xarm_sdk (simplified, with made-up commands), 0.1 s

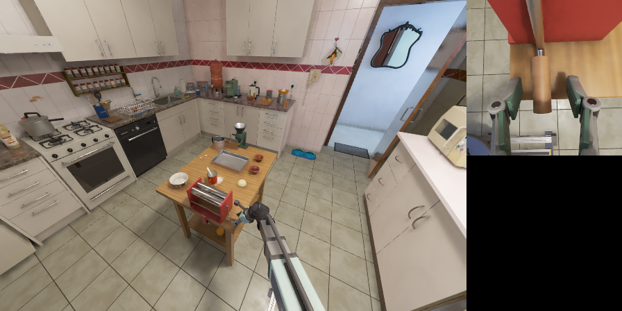R 527 463 45, 0 60 -80, 100 0 0, 55. Base. Camera 32 212 913, 72 39 -58, 48 -88 0
arm.set_servo_cartesian([527.5, 462.6, 44.8, 179.9, -37.1, 89.9])
arm.set_gripper_position(485)
base.move(0.0, 0.0, 0.0)

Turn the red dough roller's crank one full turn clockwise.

arm.set_servo_cartesian([526.2, 469.7, 33.5, 179.9, -37.0, 89.9])
base.move(-0.1, 0.0, 0.0)
